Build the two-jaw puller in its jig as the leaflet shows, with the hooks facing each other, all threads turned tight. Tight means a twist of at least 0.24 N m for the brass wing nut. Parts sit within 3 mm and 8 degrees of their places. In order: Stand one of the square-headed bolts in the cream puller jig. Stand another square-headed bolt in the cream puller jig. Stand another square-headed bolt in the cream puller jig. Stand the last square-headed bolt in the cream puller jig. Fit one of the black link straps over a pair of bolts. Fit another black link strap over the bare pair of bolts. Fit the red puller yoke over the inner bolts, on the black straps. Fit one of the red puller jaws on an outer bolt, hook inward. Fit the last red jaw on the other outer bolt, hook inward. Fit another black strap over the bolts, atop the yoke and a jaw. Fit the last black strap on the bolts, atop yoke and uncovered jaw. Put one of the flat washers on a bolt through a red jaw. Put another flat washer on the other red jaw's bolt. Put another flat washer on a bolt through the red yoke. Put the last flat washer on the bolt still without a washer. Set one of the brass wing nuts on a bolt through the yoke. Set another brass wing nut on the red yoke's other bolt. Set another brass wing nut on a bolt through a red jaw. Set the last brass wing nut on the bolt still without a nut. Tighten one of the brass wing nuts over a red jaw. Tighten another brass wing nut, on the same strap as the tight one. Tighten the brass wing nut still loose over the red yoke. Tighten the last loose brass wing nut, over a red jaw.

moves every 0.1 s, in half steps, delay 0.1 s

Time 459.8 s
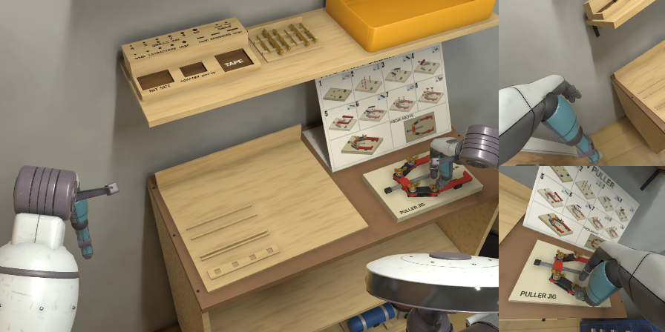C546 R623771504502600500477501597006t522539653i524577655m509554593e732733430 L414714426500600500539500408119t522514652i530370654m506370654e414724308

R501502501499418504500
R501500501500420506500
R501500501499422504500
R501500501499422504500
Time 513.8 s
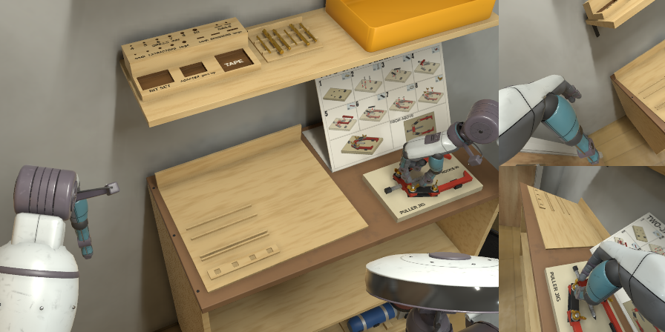C546 R609771504500600502401500516006t522539653i524577655m509554593e727729438 L414714426500600500539500408119t522514652i530370654m506370654e414724308

R500502500496414501500
R497502500497410500500e448484561
R497502500496402499500
R497500500496394499500e422482581
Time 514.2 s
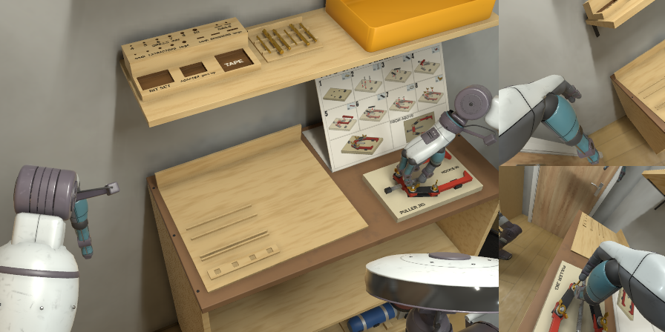C546 R609771504499600502409500457006t522539653i524577655m509554593e718727450 L414714426500600500539500408119t522514652i530370654m506370654e414724308

R497500500497390497500
R497502500497400497500e420486572
R499516499497440497500
R499524499497478497500
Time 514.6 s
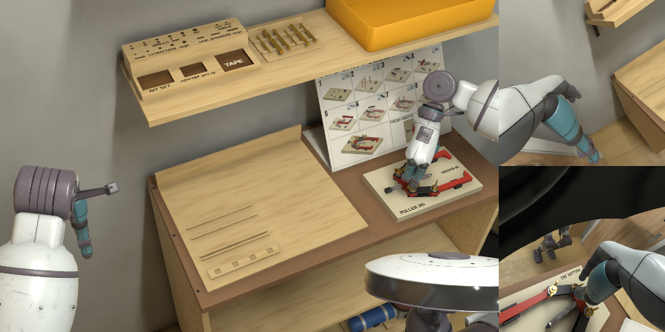C546 R608774504499600501456500410006t522539653i524577655m509554593e704725463 L413714426500600500539500408119t522514652i530370654m506370654e414724308

R501520499
R501510499500510497500
R500506500500550497500e536502471
R500502500499590499500
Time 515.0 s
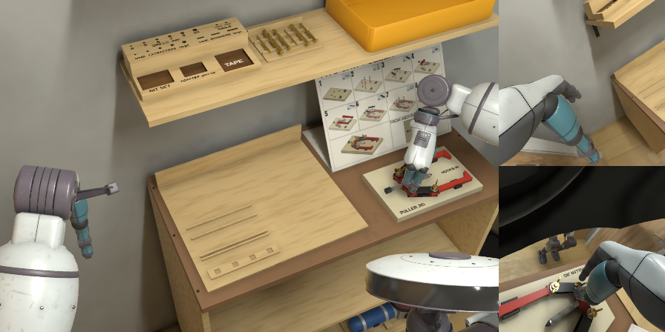C546 R608776504501600500436501423006t522539653i524577655m509554593e706726461 L413714426500600500539500408119t522514652i530370654m506370654e414723308

R504498499500608500500
R504498499501608501500e580512419 Le501500499
R501498499503600503500
R499498499503592503500
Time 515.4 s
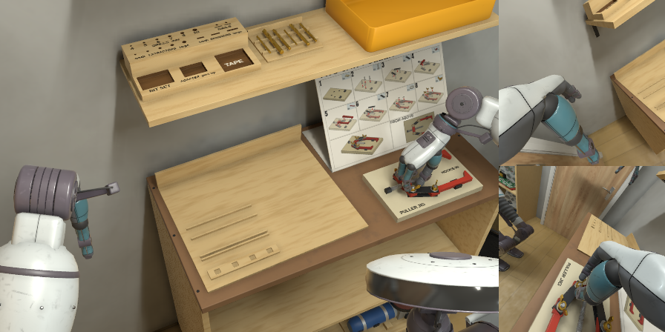C546 R609776504502600499402502481007t521539653i524578655m509554593e721728446 L414714426500600500539500408119t522514652i530370654m506370654e414723307

R500498500503586503500i500499500
R501498499503580503500i500499500
R501498499503578503500t502501499
R500498500503576503500i500498499
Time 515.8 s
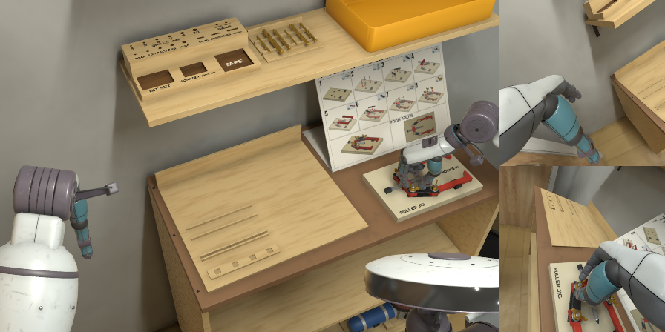C546 R609776504501600499412501547008t520538653i524578655m509554593e728731437 L414714426500600500539500408119t522514652i530370654m506370654e414723307

R500498500503576500500i499498499
R500498500503576500500t503502500e501492499 Le501500499
R500498500503578500500 Le499504504
R500498500503580500500t504503500
